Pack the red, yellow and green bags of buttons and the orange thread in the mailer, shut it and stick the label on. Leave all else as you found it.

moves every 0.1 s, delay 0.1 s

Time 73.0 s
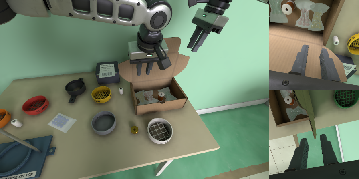C545 R558554361478597495483501599024e588512295 L508564338495596527401500483024e442500301 E501545

R500500500 L500466506497531498500
L501472506498538497500
L501475506499542496500
L501475507501543495500e486507501
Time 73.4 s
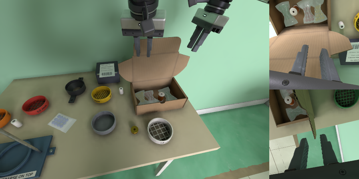C545 R558554361478597495483501599024e588512294 L507548340510597522403504526024e436499300 E501545

L500477511503542493500e489507502
L500480514505542493500
L499487518508541492500
L500494521509538492500
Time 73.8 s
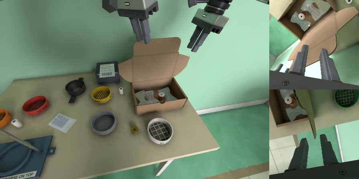C545 R558554361478597496483501599024e588512294 L507538344530594513438509578024e431503301 E501545

L500500519508529493500
L501503513506520495500
L501502506503510498500
L501501501501503500500
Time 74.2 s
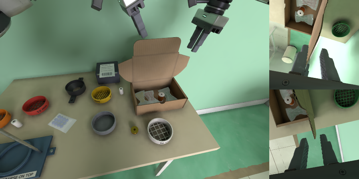C545 R558555361478597495483501599024e588512294 L507537352544589506479504598024e432510303 E501545

hold
L500500500
R499501500 L500501501
R499505499 L502504500
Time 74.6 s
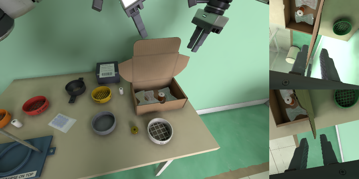C545 R558554361478597495483501599024e588512294 L508537352545589505482503598024e432511303 E501545

R498511498500501500500 L505510499501500499500
R497518497 L508516500e499505501
R495521497501501500500 L509520500
R496518498 L509516500
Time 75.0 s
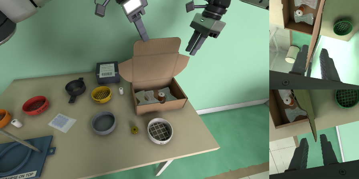C545 R557559360478597496484501599024e590514294 L510541352545589506481503598024e432512304 E501545

R497512499 L506511500
R499506500 L502505501
R500502500500500500476 L501502500500500500476
L500500500
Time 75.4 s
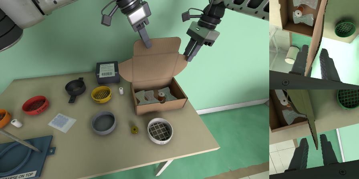C545 R556565360478597497485500599024e591516293 L512546352545589506481503598024e433514304 E501545

hold
hold
L500500500501500500500
L500500497508500502500
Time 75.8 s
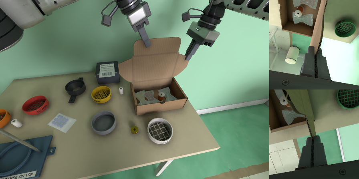C545 R556565360478597497485500599002e591516293 L512546352545589506482502598002e433514304 E501545

L501501495517500503500
L501502492526499505500
L501504490533499507500e480482490
L501506490536500508500e486480490
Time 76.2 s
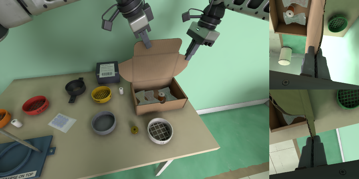C545 R556565360478597497485499599002e592516293 L513546350542587528482478596002e427512303 E501545

L501508491536500508500e496485494
L501509492535500508500e504493499
L500511493535499508500
L500512495536499508500
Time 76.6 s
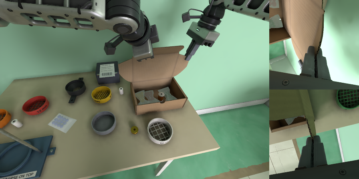C545 R556565360477597497485499599002e592516293 L514549346534563570487430570002e424506300 E501545

L500513496535499508500
L500513498535498508500e532518511
L500513499534498507500e535520510
L499511500529498506500e532519507
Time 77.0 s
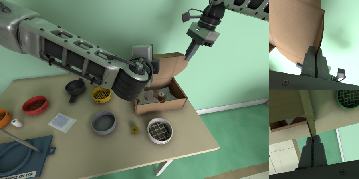C545 R556565360478597497485499599002e592516293 L514553343530520593495403522002e434511304 E501545

L499508501521498505500
L499502502504498501500
L499496502486498498500
L498492503472498495500e475481494
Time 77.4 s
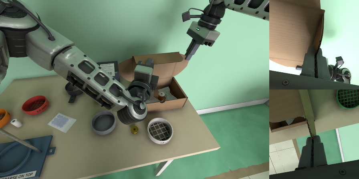C545 R556564360478597497485499599002e592516293 L514556342530494595501400494002e442516306 E501545

L498490504466498494524
L497490506463498494500
L497489506464499493500
L491489502471500494500e475487489
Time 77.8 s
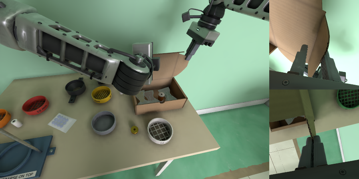C545 R556565360478597497485500599002e592516293 L514552344529537588493409541026e429509302 E501545

L483492498479500495500e474490488
L471496493482500497500
L461500491481499498500
L457505493472497499497e465513488
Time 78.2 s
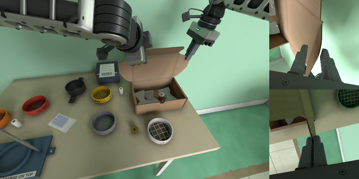C545 R556565360478597497485500599002e591516293 L506549343533564569487430571026e417504297 E501545

L458509497463496500500e477517494
L465512506460496502500
L474511512463496503500
L484509511472497502500
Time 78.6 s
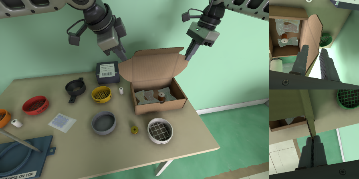C545 R556565360478597497485500599002e592516293 L489552343530589533482472594023e407510294 E501545

L491506507483498502500
L496503504493498501500
L500501501498499501500
L500500500
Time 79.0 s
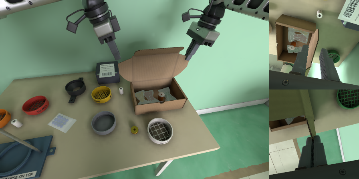C545 R556565360478597497485500599002e592516293 L484554346528596506479500598023e413512298 E501545

hold
L500501501501500500500
L501505502501501500500
L502510503501502500500
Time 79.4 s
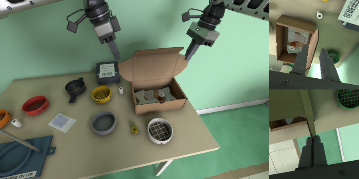C545 R556565360478597497485500599002e592516293 L484555346527596506479499598023e414512298 E501545

L504517503501503500500
L506521503501503500500
L506519502
L504512501
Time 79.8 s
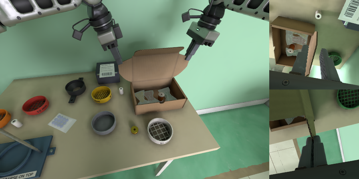C545 R556565360478597497485500599002e592516293 L486561348527596507483498599023e414516299 E501545

L501506501
L500502501500500500477
hold
hold
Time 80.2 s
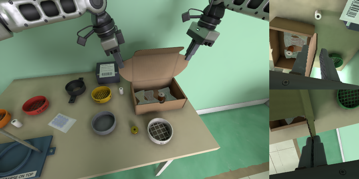C545 R556565360478597497485500599002e592516293 L487565348527596507483498599018e415517300 E501545

hold
R500500500500501500500 L500500499501499500500
R500500497500506500500 L501500498501494500500e498494498
R501500493501512500500 L501500496501489500500
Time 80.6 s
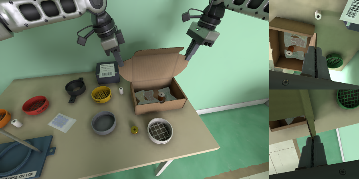C545 R556565360478597497485499599002e592516293 L487565348527596507483498598002e415517300 E501545

R500500491501518501500 L502500493501483500500
R500500490501523501500 L503500491501478500500
R499500489501524501500 L504500491501476500500
R498500490501524501500 L505500491501476500500
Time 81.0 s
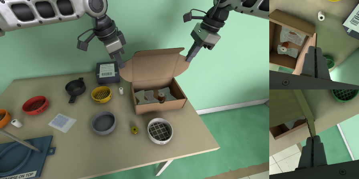C545 R556565356477597505510497599002e599515288 L487565345525596515460497591002e413515298 E501545

R497501490501524502500e513493487 L506501491502476500500e503488498
R497501490502524502500 L506501491502476499500e506487499
R496501489502524502500 L507501491503475499500
R495501489502524502500 L508502491503475499500
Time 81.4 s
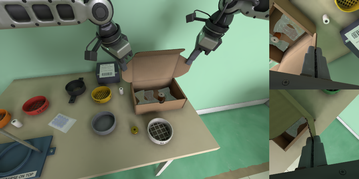C545 R555565352479596516545495589002e605513282 L490565341519595525430495571002e414510297 E501545

R495502490503524503500 L509502492503476499500
R494502490503524503500 L509502492504476498500
R493502490504524504500 L509503493505476498500
R493503491504523504500 L509503494505476498500e521490503
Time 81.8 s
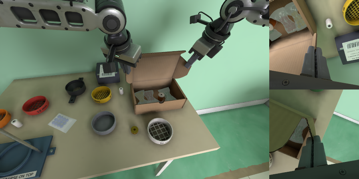C545 R553566347483595527574494567002e609511278 L493566338509593536409493541002e419506298 E501545

R493503491504523505500 L510503494505476497500
R493503491505523506500 L510503494506476497500
R492504492505523506500e501496497 L510504494507477497500
R493505492506522507500e500496498 L510505494507478496500
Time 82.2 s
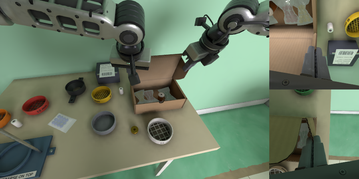C545 R550567344489591539593495537002e611510275 L497567335498589546400495505002e429503300 E501545

R496507492509516506500 L508507493510484497500
R499509490512509505500 L505509491513491500500
R501511489515504504500 L503511490515496502500
R501513489516501504500 L502512490516499503500
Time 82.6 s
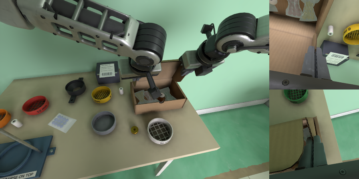C545 R548570340492584554599500514002e613511273 L501570332489581558402500481002e438502301 E501545

R502514490516500503500 L501513490517500503500
R502514491516500503500 L502513491516499503500e530503500
R501512493513500503500 L502511493513499502500
R501509495509500502500 L501508495510500501500
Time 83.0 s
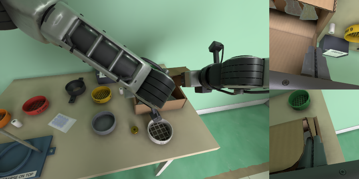C545 R549575335489567573599502514002e619520267 L502575328486563576402501480002e450503302 E501545

R500505498504500501500 L500505498505500501500
L500502500
hold
hold
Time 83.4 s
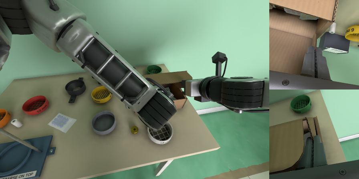C545 R549577334488560579599502514002e620524266 L502577326485556582402502481002e455505302 E501545

hold
L500499499500500500514
L499496496
L493490490500501502500
R500501500500500500500 L486483486499504504500
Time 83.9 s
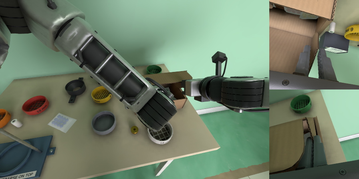C545 R549577334488560579599502514002e620524266 L501576325485556582402502481016e454504301 E501545

L482478491496513511500
L484476500493523520500e466467485
L494473505492529525500e467465480
L504471506493532527500e471469479
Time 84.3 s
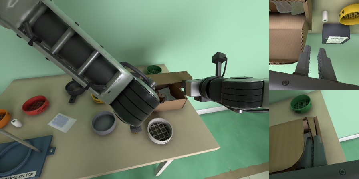C545 R549577334488560579599502514002e620524266 L495566322493559580402480506016e444494298 E501545

L510470505494534527500e475474479
L513471506496535527531e478479481
L518474506498536526500e485484483
L523479506499537525500e493489488
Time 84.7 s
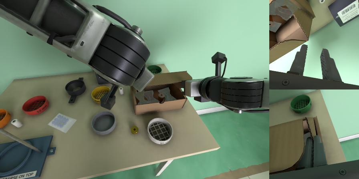C545 R549577334488560579599502514002e620524266 L499554325508566575433448553042e433483289 E501545

L529489506501535523500e505495496
L533500505502530520500
L531514502501520513500
R500500500499500500514 L524521501501509506500
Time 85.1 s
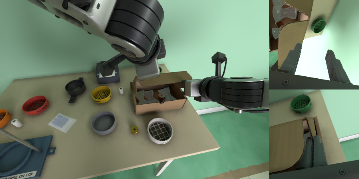C545 R549577334488560579599502514002e620524266 L512551327521570569483434573047e435480286 E501545

R501498497 L513518500
R504494494 L504511499500501500500
R516487495497499500500
R528483499493499500500e515493465
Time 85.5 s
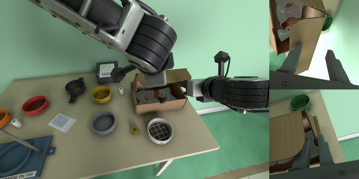C545 R550576332488561578599502514016e621524264 L517557327522570568488433573047e442483290 E501545

R535486511487499500500e511492472
R534490523482497500500e501487491
R516493535479496500500
R495495541478496500500
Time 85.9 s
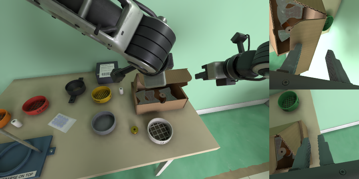C545 R565570339485576563599505516016e625520254 L517557327523570568488433573047e441483290 E501545

R476499542477497500500
R466502539477497500540
R459506531477497500540 L500501500
R454512523479497500540
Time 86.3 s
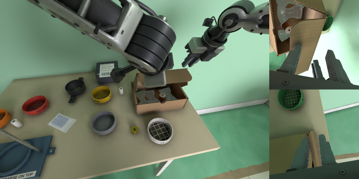C545 R554570357483593533598511519036e609510278 L517557326523570568488433573047e442483290 E501545

R450518513484498500540
R449524505489499500540
R454529501495500500500
R462534500
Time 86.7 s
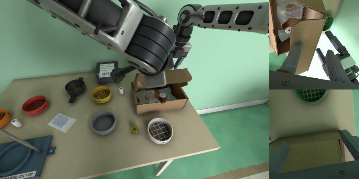C545 R532578361482598510597516519101e585514296 L517557326523570568488433573047e442483290 E501545

R477536500 L500503500
R490535500e491515506 L500506499
R499524497e500507501 L501514497499499500500
R501510492 L501520496497499500500
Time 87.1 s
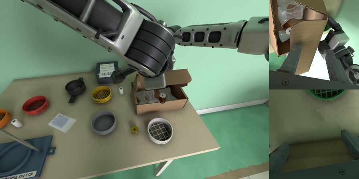C545 R523594361482598510597516518101e577521301 L517559326522570568488433573047e442484290 E501545

R502502492 L500525499495499501500
R501501495 L499526504493499501500e505512509
L499525507490498501500e502512508
R501500499 L498522509488498501500
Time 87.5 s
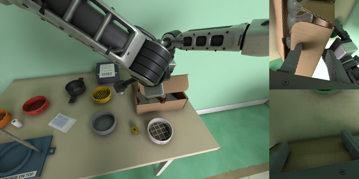C545 R524595358482598511597516518101e579521300 L517569326521576561487440579047e445488294 E501545

L498520508486498502500
L499518506485497502500
L500517502487498502500
L500517499491499501500
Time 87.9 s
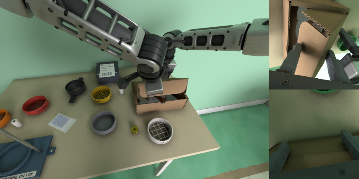C545 R524595358482598511597516518101e579521300 L517577328517588545485457589048e444494298 E501545

L500516498
L500515497498500500504
L500513497493500500500
L500511499486499499500e495513506
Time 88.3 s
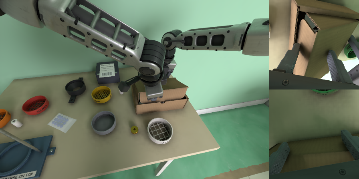C545 R524595358482598511597516518101e579521300 L517583327516591539485463592053e445498300 E501545

L500509498483499498500
L500510497483500497513
L500511496486500498500
L501509496491500499500
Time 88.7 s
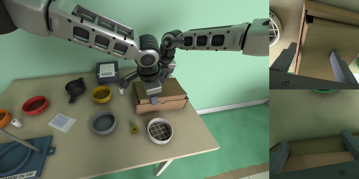C545 R524595358482598511597516518101e579520300 L517587325519597517484486598066e442505303 E501545

L501509497495500499500
L500507498
L500504499
L500503499
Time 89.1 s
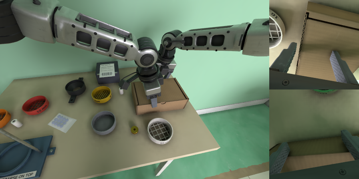C545 R524595358482598511597516518101e579521300 L517589325520597511484492598066e441509304 E501545

hold
hold
hold
R500492500 L497494498
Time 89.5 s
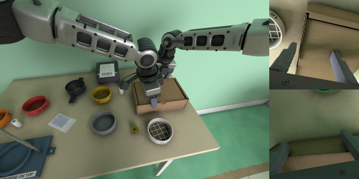C545 R524595358482598511597516518101e579521300 L517590325520597511484492598066e441510304 E501545

R500483500 L491486497500500501500
R502471498499500499500 L480476501505499502500e484477491
R505463495498500497460 L468470507512499504464
R512464488497500495460 L457474516520498507500
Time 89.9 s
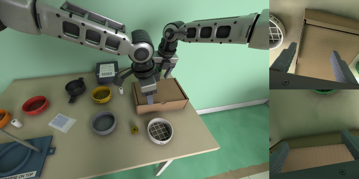C545 R524586357483598510597515518101e580517299 L511583325517597517483486598065e437505302 E501545

R520471479495500493460 L450482523526496510500
R527480472495501492460 L447488528529496511500e487474482
R529486470495501492460 L446491531529496512500e489484487
R526491474496500493485 L447494531528496512500e483504497
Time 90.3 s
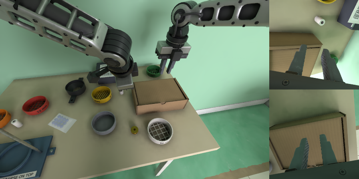C545 R534574348494600504598506517012e585508295 L489575335503585553483448584030e428492294 E501545

R520494481496500495500 L451498531528496511500e477524507
R511497489 L462507528523496509500e480536513
R504498496499500499500 L474513524517497507500e488540514
R501500499 L485514517510498505500e492531510
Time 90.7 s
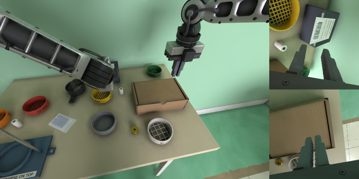C545 R541572340499600500599501517006e591505290 L470576347488559580489420558030e420499296 E501545

L493510510e496519505
L498505504
hold
hold
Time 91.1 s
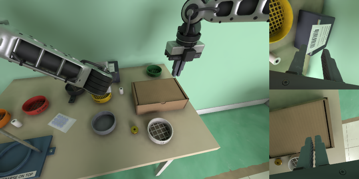C545 R541571340500600500599500517006e591504290 L468579351485554583491416553030e417508298 E501545

L499505504501500500500e497510502
L498510509e492520503
L496514515501500500500e490528503
L495516519e494526503
